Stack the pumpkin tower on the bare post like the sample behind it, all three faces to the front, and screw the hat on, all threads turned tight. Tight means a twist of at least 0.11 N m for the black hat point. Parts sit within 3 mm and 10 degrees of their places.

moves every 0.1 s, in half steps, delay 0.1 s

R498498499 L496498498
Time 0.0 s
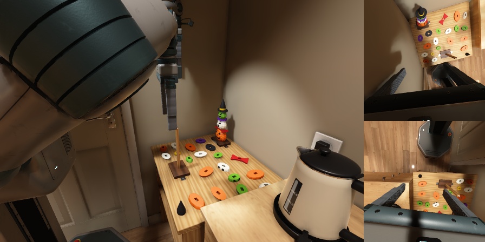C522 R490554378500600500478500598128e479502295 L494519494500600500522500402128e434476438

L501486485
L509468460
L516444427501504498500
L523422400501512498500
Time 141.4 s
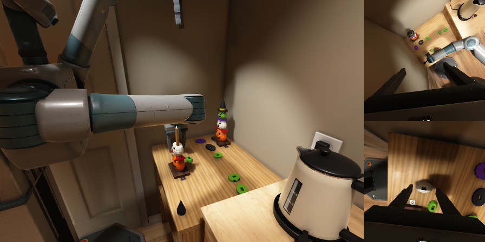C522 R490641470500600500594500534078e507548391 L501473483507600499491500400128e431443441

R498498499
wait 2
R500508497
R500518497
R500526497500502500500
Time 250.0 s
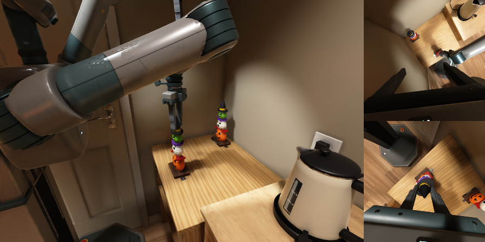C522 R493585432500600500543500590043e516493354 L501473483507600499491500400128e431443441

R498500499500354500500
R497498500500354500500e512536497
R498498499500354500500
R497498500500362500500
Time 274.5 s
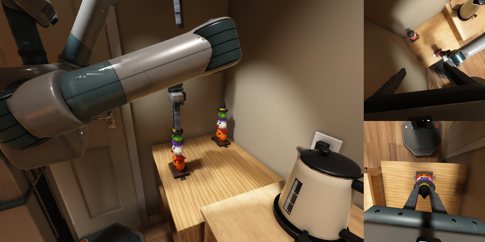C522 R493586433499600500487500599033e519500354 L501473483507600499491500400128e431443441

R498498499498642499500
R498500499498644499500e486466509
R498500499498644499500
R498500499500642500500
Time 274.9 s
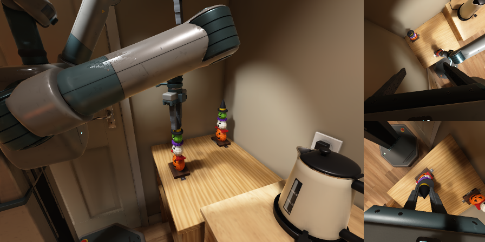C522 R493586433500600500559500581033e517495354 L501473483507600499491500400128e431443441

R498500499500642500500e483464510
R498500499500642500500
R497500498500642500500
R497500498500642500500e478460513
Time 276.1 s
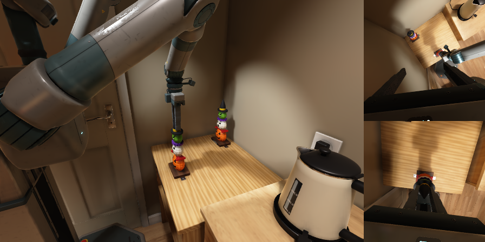C522 R493586433500600501521501402033e505475360 L501473483507600499491500400128e431443441

R498498499499620502500
R498498499497600500500
R498498499498580499500
R498498499498556499500
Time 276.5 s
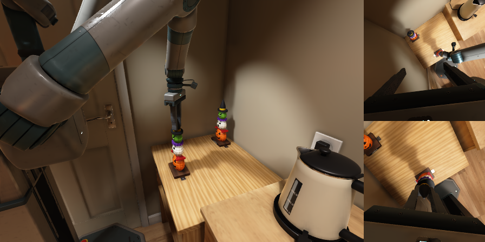C522 R493586433499600501456500410033e498467364 L501473483507600499491500400128e431443441

R498498499500534500500
hold
hold
hold
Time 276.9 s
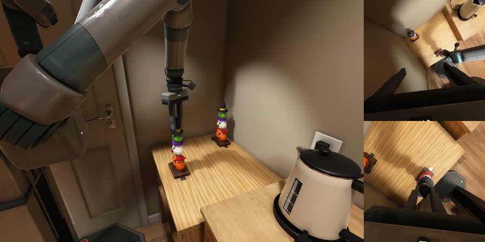C522 R493586433500600500436500423033e495465366 L501473483507600499491500400128e431443441

hold
R498498499498500499517
hold
hold
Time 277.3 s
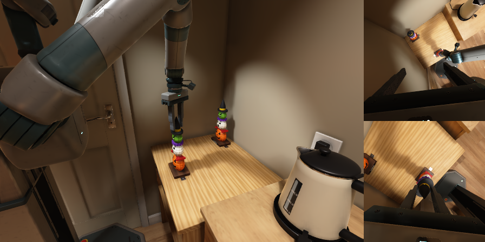C522 R493586432500600500435500424050e495465366 L501473483507600499491500400128e431443441

hold
R498496499
R498478499
R497454498
R495426496
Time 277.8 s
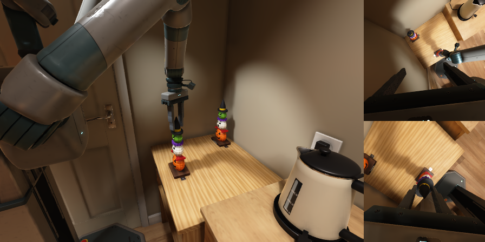C522 R493585432500600500435500424050e495464366 L501473483507600499491500400128e431443441

R490406490
R478398476
R464402458
R447420435
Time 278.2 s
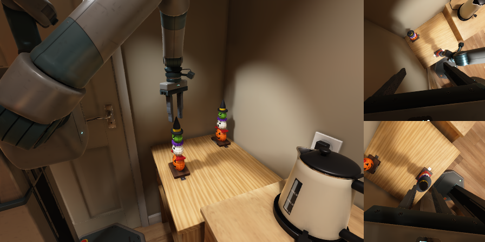C522 R492573431500600500435500424050e492458360 L501473483507600499491500400128e431443441

R434440418
R431462415
R438478423
R455490446
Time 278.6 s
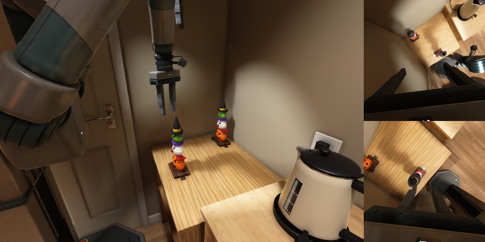C522 R483562421500600500435500424050e486450348 L501473483507600499491500400128e431443441

hold
R490498487
R495498496
hold
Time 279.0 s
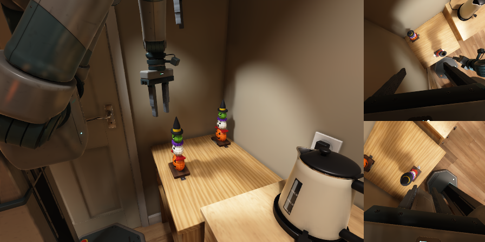C522 R478561414500600500435500424050e483447343 L501473482507600499491500400128e432443441

hold
hold
hold
hold
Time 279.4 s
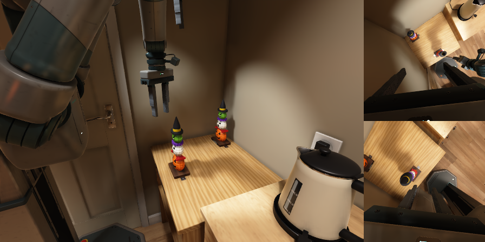C522 R478561414500600500435500424050e483447343 L501473483507600499491500400128e431443441

hold
hold
hold
hold
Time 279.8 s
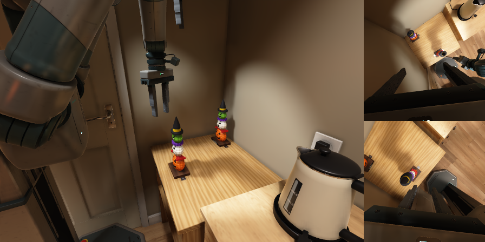C522 R478561414500600500435500424050e483447343 L501473483507600499491500400128e431443441

hold
hold
hold
hold
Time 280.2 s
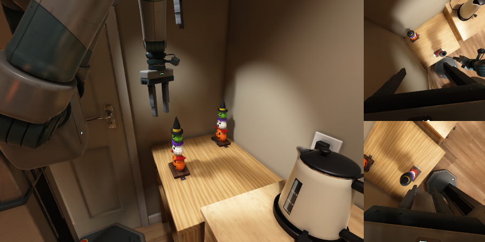C522 R478561414500600500435500424050e483447343 L501473483507600499491500400128e431443441

done
